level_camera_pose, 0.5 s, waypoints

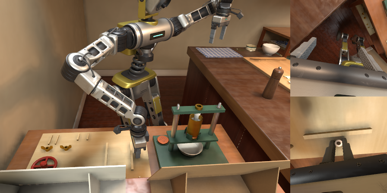R -2 679 601, 0 100 0, -23 0 97, 19. L 406 293 1079, 0 100 0, -69 0 -72, 110. Base. Camera 703, 3 54 84, 100 -5 0
R500670400500600500477500597019 L601573520500600500431500428110 B500500500

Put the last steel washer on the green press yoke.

R509628423501600500435500576016
